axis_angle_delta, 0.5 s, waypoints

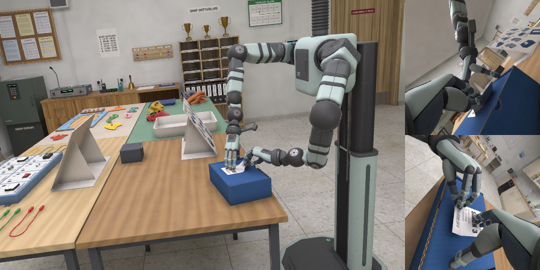R 444 79 870, -1 -3 -100, 40 92 -4, 81, tips 13 -11 103, 18 89 104, 4 89 105, -11 90 102. L 399 130 880, 59 -43 -68, -56 39 -73, 0, tips 12 -33 105, 18 -43 106, 3 -45 105, -10 -44 102. Base. Camera 628 1325 1355, -5 -96 -27, -99 7 -10

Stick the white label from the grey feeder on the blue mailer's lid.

right position: -0.1 0.0 -0.3; rotation: -0.79 0.60 0.11 1.0; gripper: 8.0; thumb: 0.0 0.0 0.0; index: 0.0 0.0 0.0; middle: 0.0 0.4 0.0
left position: -0.3 0.2 0.3; rotation: -0.83 0.29 -0.48 0.1; gripper: 0.5; thumb: 0.1 0.6 -0.1; index: 0.0 -0.6 0.0; middle: 0.0 -0.6 0.0; ring: 0.0 -0.6 0.0
base: 0.0 0.0 0.0
